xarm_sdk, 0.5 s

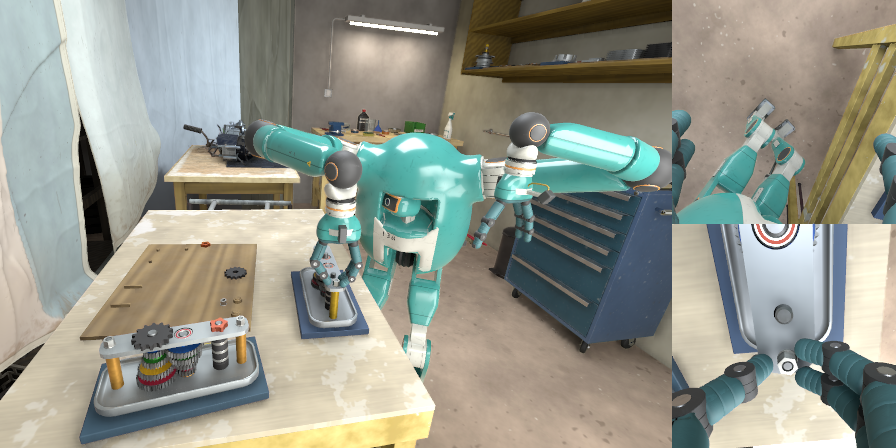R 536 -100 127, 1 1 -100, -46 89 0, 15, tips 0 -17 146, 12 16 146, -12 15 146. L 358 231 218, 0 0 -100, 69 -73 0, 126, tips 0 75 145, 12 -74 147, -12 -74 147. Base. Camera 1170 75 503, -90 -26 -36, -30 95 7
right.set_servo_cartesian([536.1, -100.0, 126.9, 179.8, 0.6, -152.8])
right.set_gripper_position(102)
right.move_thumb(0.0, -16.6, 145.8)
right.move_index(11.5, 15.7, 146.1)
right.move_middle(-11.5, 15.5, 146.3)
left.set_servo_cartesian([358.4, 230.7, 217.5, -179.8, -0.2, 43.4])
left.set_gripper_position(850)
left.move_thumb(0.0, 75.1, 145.4)
left.move_index(11.5, -74.1, 146.5)
left.move_middle(-11.5, -74.1, 146.5)
base.move(0.0, 0.0, 0.0)

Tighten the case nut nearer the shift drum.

right.set_servo_cartesian([538.0, -97.9, 127.1, 180.6, 0.0, -90.8])
right.set_gripper_position(103)
right.move_thumb(0.0, -16.9, 145.9)
right.move_index(11.5, 15.5, 146.1)
right.move_middle(-11.5, 15.6, 146.3)
left.set_servo_cartesian([358.3, 230.7, 217.5, -179.8, -0.2, 43.3])
